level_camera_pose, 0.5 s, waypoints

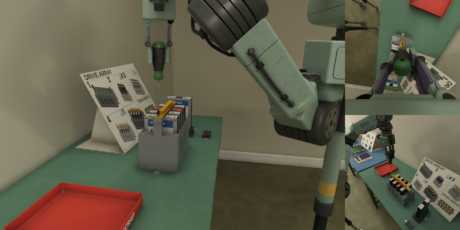R -37 51 771, -1 100 3, -100 -1 -6, 31. Base. Camera 385, 0 27 96, 100 -1 0
R491513443499600503400499494031 B500500500

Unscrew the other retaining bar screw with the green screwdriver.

R491511443499600503404498527001
